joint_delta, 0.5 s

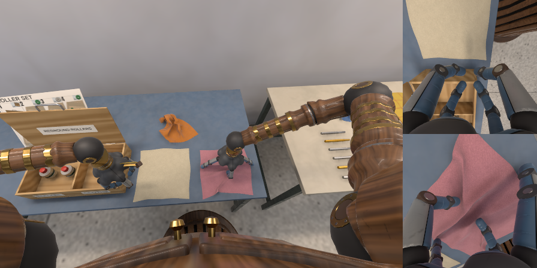R joints 42 76 -137 117 50 -59 -87, 438 -169 15, 1 0 -100, -100 1 -1, 59, tips 0 -44 175, 134 0 167, 0 35 173, -135 0 167. L joints 78 86 -131 141 -126 69 -64, 359 321 159, 0 -1 -100, -71 -71 1, 33, tips 0 27 179, 27 0 179, 0 -26 178, -27 0 179. Torso joints 494. Base. Camera 104 -3 923, 52 -4 -86, -7 -100 0

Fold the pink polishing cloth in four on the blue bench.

R525505478515479509501570t500468503i511500490m500540506r489500490 L499500500499501500500501t500500500i500500500m500499499r500500500 B500500500
